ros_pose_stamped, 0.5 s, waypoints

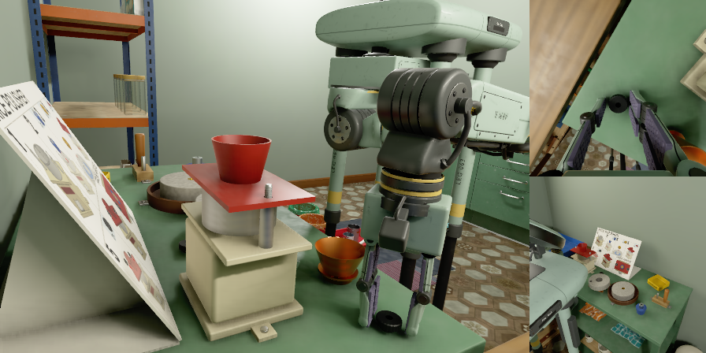R 609 392 875, 0 0 -100, 39 -92 0, 38. Base. Camera 965 590 1135, -60 -76 -26, -79 61 5
pose: {position: {x: 0.6087, y: 0.3915, z: 0.8748}, orientation: {x: -0.980, y: -0.198, z: 0.001, w: 0.001}}
gripper: {position: 0.0378}
base: {forward: 0.0000, left: 0.0000, turn_left: 0.000}

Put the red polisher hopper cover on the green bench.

pose: {position: {x: 0.6144, y: 0.3744, z: 0.9906}, orientation: {x: -0.979, y: -0.180, z: -0.091, w: 0.010}}
gripper: {position: 0.0779}
base: {forward: 0.0001, left: 0.0000, turn_left: 0.000}
